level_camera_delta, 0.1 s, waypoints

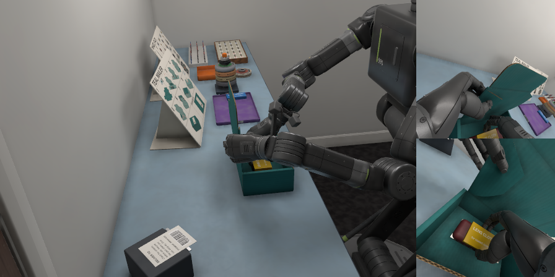R 111 666 1045, 0 100 0, -100 0 -5, 51, tips 14 11 125, 24 77 126, 6 77 125, -10 43 56, -22 42 51. L 41 537 965, -3 36 93, 100 -3 4, 1, tips 17 -36 122, 20 -52 125, 5 -52 123, -11 -53 119, -28 -54 108. Base. Camera 1617, -4 48 87, 100 8 0

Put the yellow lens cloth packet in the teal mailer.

R499500500500499499502t500500500i500501500m500501500r500500500l500500500 L500506500499500499499t497471486i499521488m500513492r500503499l500500500 B500500500
